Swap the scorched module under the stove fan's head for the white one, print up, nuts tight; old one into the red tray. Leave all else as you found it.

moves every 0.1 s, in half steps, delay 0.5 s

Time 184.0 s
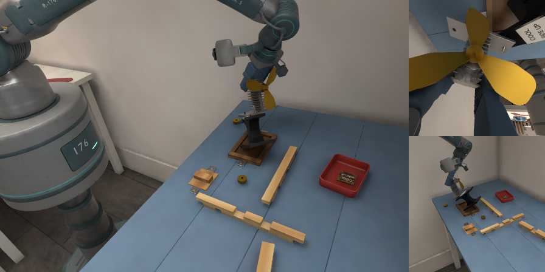C535 R518599451465584540417492445040e455502421

R501492496
hold
R498496501
hold
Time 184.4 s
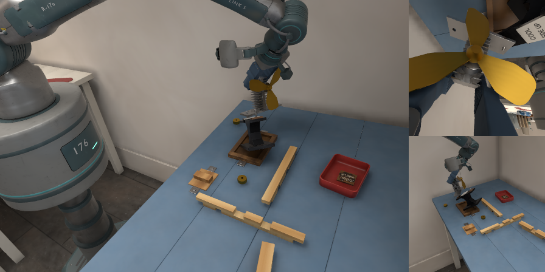C535 R520596448465580550415495448040e456505416

hold
R500496500501502498500
R502496501501504498500
R505498503502506499500
R507498504500508500500
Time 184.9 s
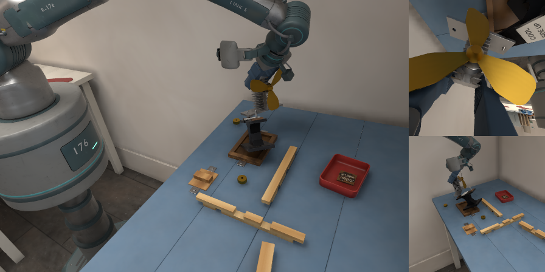C535 R521596447465578552414495449040e456506415

R510498506499512498500
R512498507501514498500
R514498505502514499500
R518500505502516499500
R522500506501520498500
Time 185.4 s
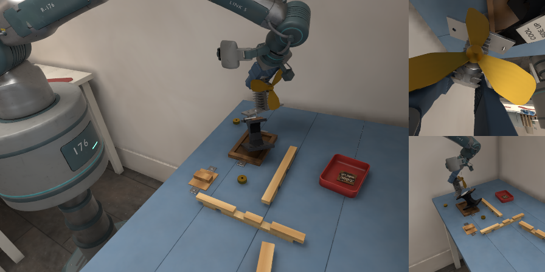C535 R522596448467578553413496451040e456506415

R522500506501520498500
R522498506503520497500
R520498505503518497500
R516498504503516497500
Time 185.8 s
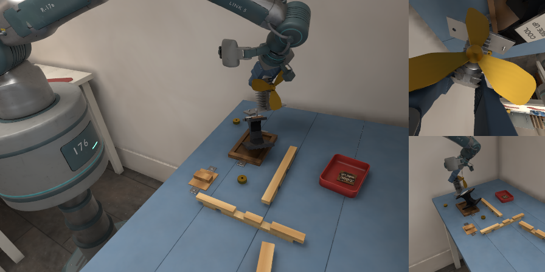C535 R525596449471579555409495460040e456506415

R511498503502512499500
R509498504504510499500
R507498502503508497500
R502498501
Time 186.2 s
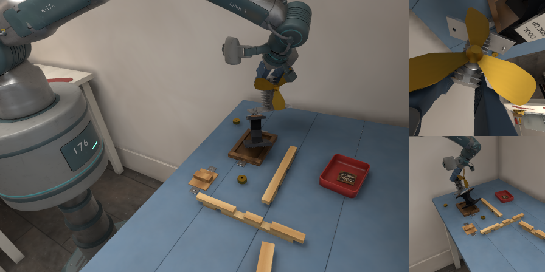C535 R530597450479579558404494473040e456506414

hold
hold
hold
hold
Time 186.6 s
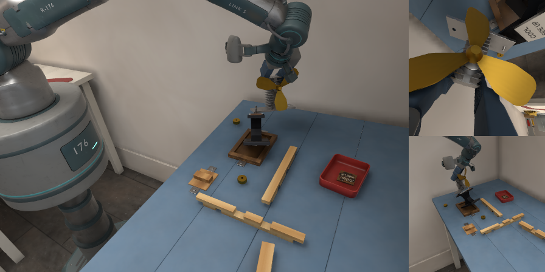C535 R533597451485579559402494482040e456506414

R502496501503502497500
R506496500505504497500
R508494500505508497500
R513494501507510496500
R516492500507514494500
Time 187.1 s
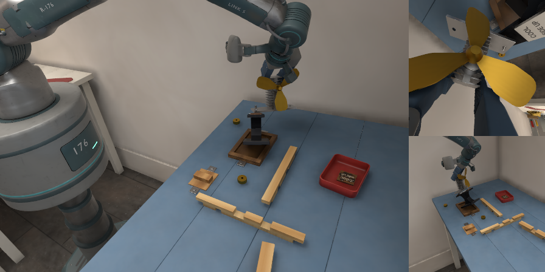C535 R533597451486579559401494484040e456505414

R520490499507518494500
R523490500509520494500
R521492501509522494500
R522490498511526493500
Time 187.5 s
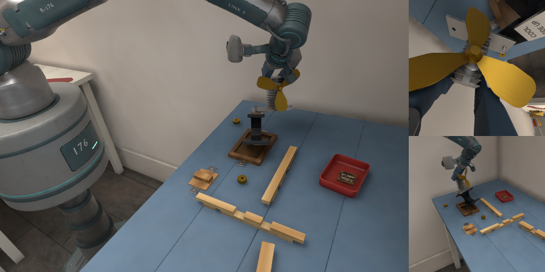C535 R534597451487579560401494488040e456506414

R524488496514528490500
R521488494514524492500
R520490497514522490500
R516490498514518490500
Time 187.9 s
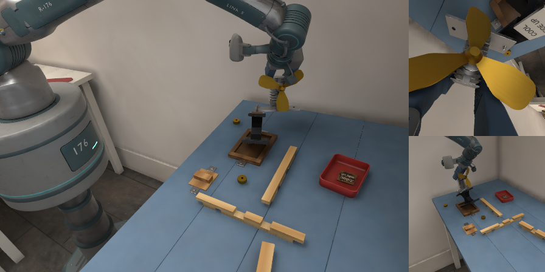C535 R537596450494578562400494498040e456504413

R511492501512516491500
R506494498507512496500
R501496498505508497500
hold
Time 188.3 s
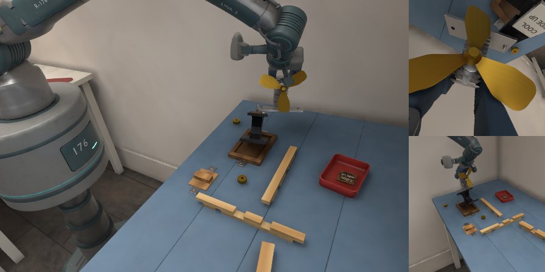C535 R541596449506576564401495515039e454500411

hold
hold
hold
hold
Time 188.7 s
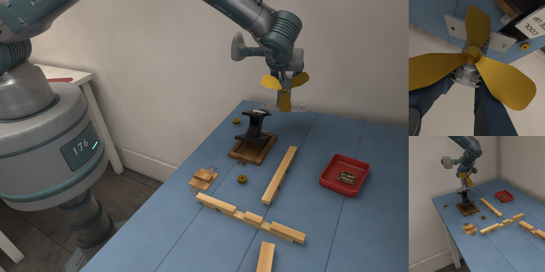C535 R544594448516573567403498525039e453497410

R496498499503502497500
R495496497505502497500
R494496493507502494500
R494494493509502494500
R494494491511502493500
R491494490511500493500
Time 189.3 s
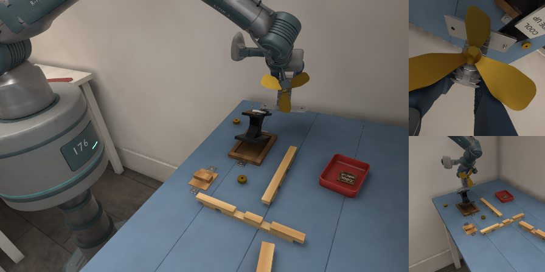C535 R544594448517572567404498527039e453497410

R491494488512500491500
R488494487514502490500
R487494483516502490500
R484496479518502489500
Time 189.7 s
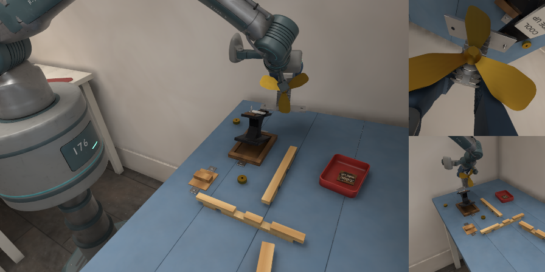C535 R544593446520569570404499528039e452496408

R482496478517502487500
R482500478515502488500
R486504485
R492498492
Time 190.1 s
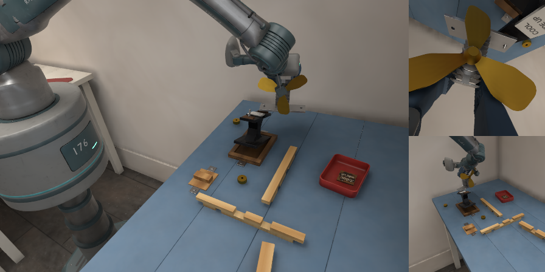C535 R542591443523562575404501528039e451495405

R491498496502500499500
R493498498500500500500
R494498502499500502500
R497498505497500503500
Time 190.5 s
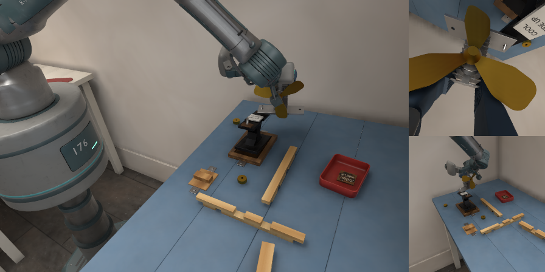C535 R539591438528553580405505530040e450494400

R500498506497500503500
R500498506499500502500
R497496505498500501500
R497496505498500501500
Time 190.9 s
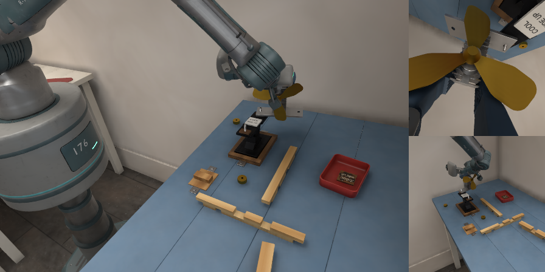C535 R538591436527554580404504529040e449494398

hold
R499496502499500502500
hold
hold
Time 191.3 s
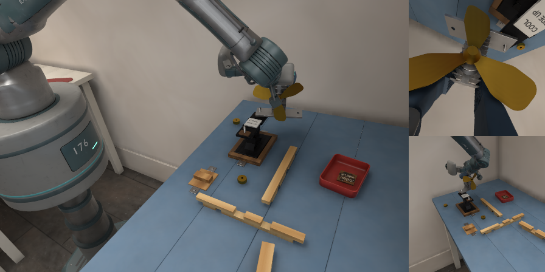C535 R538592437525557578404502529040e449494399

hold
hold
hold
R498488501
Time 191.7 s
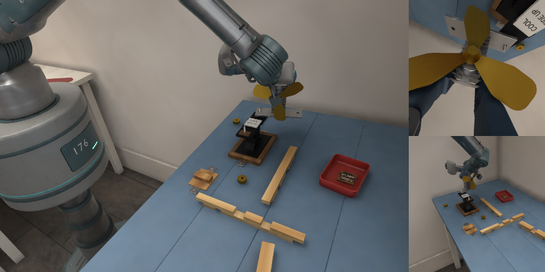C535 R538592437524559577404502529040e449493400

R496482501
R496476501
R498478501
R498476501
R498476501
R498474501
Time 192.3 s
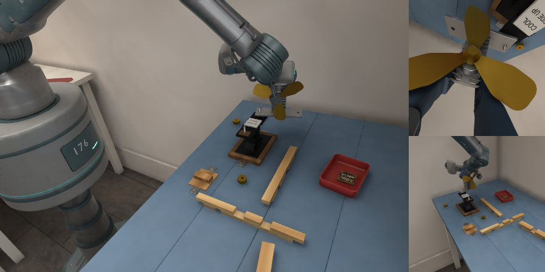C535 R538591437524559577404502529040e449493400

R496476499
R498482499
R498490499
hold
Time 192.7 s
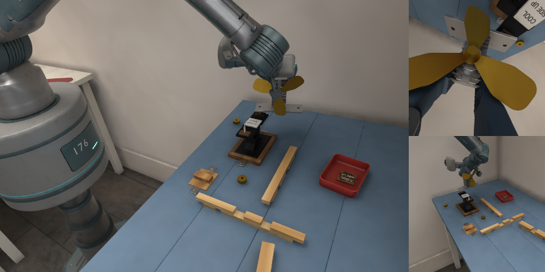C535 R538587437524559577404502529039e448490400

hold
hold
R498478499498504501500
R497460497497510503500
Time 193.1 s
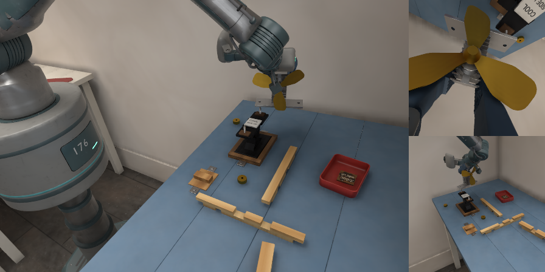C535 R538583437524559577404501529039e447488400

R493462489491530513500
R490478484487550520500
R490488484487556520500
R491492484488554518500
R491498482490552515500
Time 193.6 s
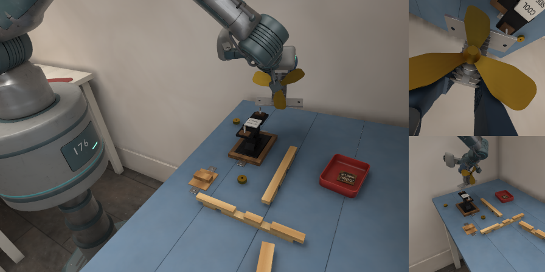C535 R538581437525559576405501531039e446487401

R491498482489552511500
R489498482488552509500
R489496482489552507500
R489496482491552505500
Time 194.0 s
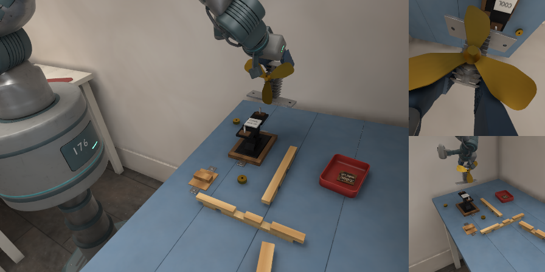C535 R536577434540569560421493561039e438474405

R489498482490554501500
R487498481491554498500
R485498481490552494500
R484496479492552492500
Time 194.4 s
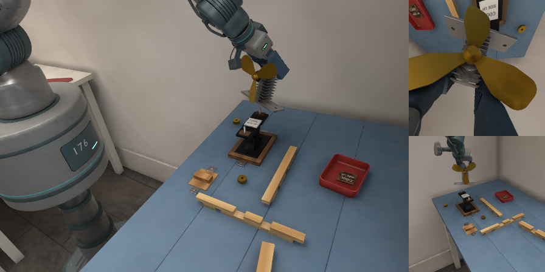C535 R535578431553577536451493587039e431465411

R485500481492552488500
R485502481491552484500
R484502479490550480500
R482504480489552476500
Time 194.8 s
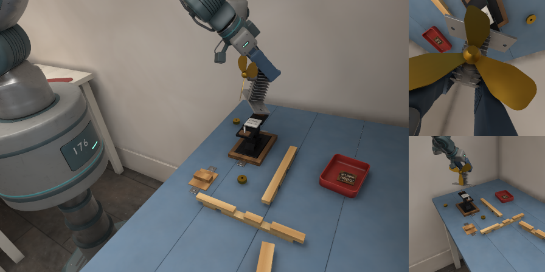C535 R534578427561579508489498599039e426460418

R484508479491550473500
R488522487493534481500
R494528493495514491500
R497520495
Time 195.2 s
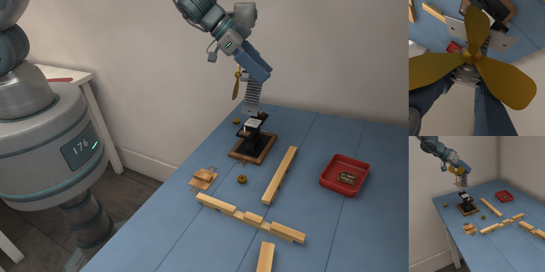C535 R531578423566572479527503596039e426460426

R495504497500500500500
R496496499
hold
hold
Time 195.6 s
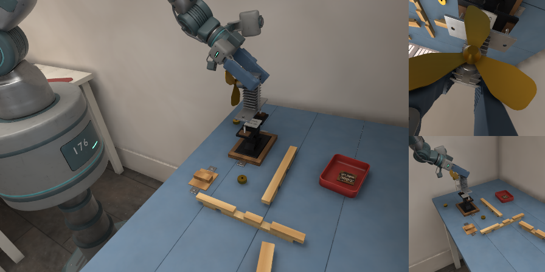C535 R529582420567560456554501584039e430466434

hold
hold
R499502502
R502508506500498500500
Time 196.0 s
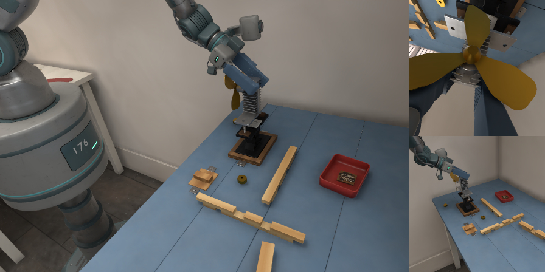C535 R529584420567559455555501584039e432468435

R501512504
R498510501
R496506499
R496504499
R496502499
hold
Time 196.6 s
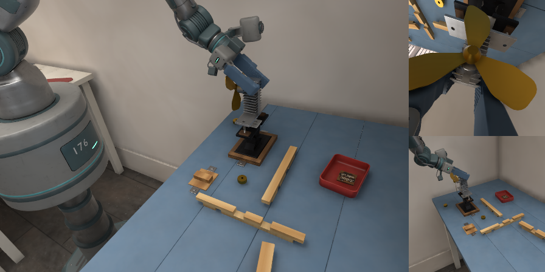C535 R529585420567559456554501584039e433469436

hold
hold
R498504499
R498512499
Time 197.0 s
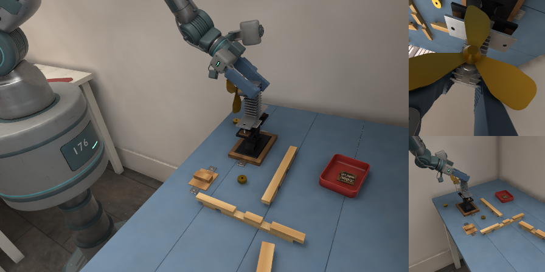C535 R530588421567559456554501584039e434470436

R498514499
R498510499
R496508499
R496506499
hold
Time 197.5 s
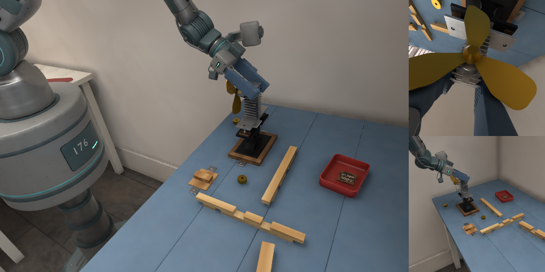C535 R530588421567559456554501584039e435471436

hold
R498498499
hold
hold
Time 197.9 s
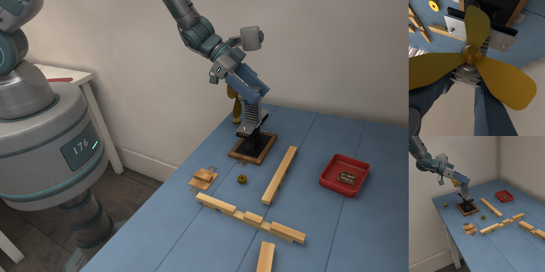C535 R530592421567559456554501584039e437473436

R498500499500500500515
hold
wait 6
R496496499
R499494502
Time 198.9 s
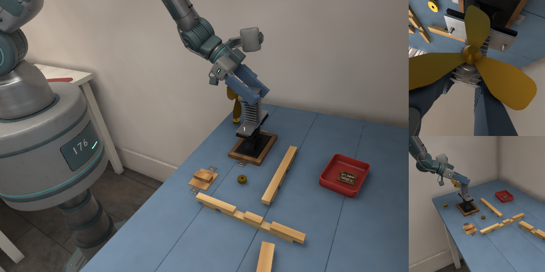C535 R530592421567559456554501584039e437474436

R501492504
R502492506
R501490504
R501484502
R498472501
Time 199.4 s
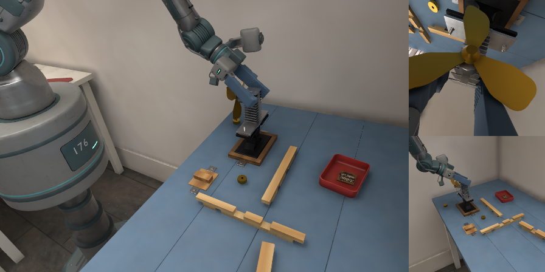C535 R530593421567560456554501584054e437474436

R498462499
R498454499
R497452497
R498456499
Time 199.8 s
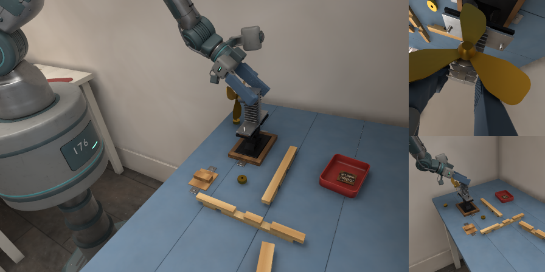C535 R530592422567559456554501584054e437474437

R498468499
R498482499
R498492499
hold
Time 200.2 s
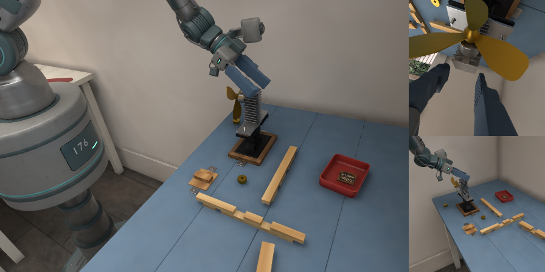C535 R530585422567559456554501584055e433469436

R498496499
hold
hold
hold
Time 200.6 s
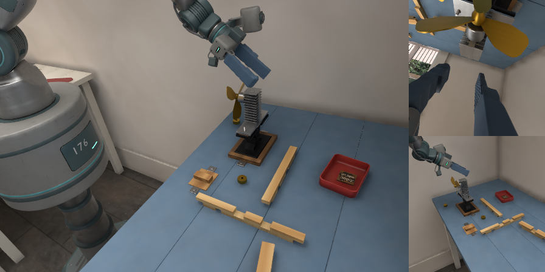C535 R530578422567559456554501584055e430466435

R501500510498482509484
R503504526494462516500
R504506538487442522500
R505510550485426527500
R506512554481418530500
R505510557481416528500
R503510557478416525500
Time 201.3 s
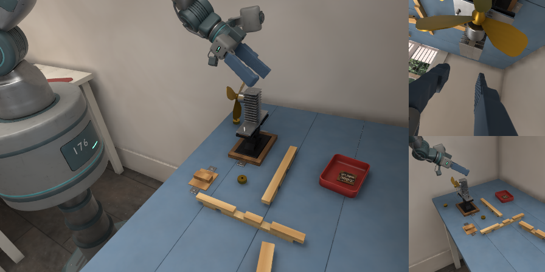C535 R531578423568561459550503587054e429465435

R503510555477414521500
R500512554474414519500
R497514549474416519500
R492518546472416518500
